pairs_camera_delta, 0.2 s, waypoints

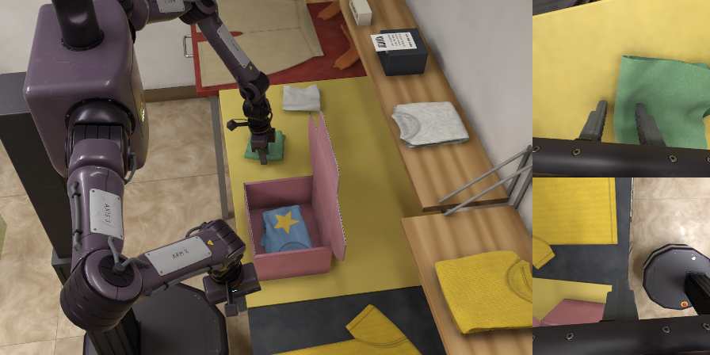R -55 283 1296, 18 63 75, -95 30 -3, 0. L -6 -69 1899, 11 66 74, 13 -75 65, 36. Base. Camera 1397, -1 -66 -75

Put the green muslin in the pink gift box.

R: position x=+0 y=+0 z=+0 rotation rx=-0.1 ry=-0.1 rz=+0.0 | L: position x=+0 y=+1 z=+1 rotation rx=-0.5 ry=-0.3 rz=-0.4 grip=-6 | base forward=+0 left=+0 turn_left=+0.0
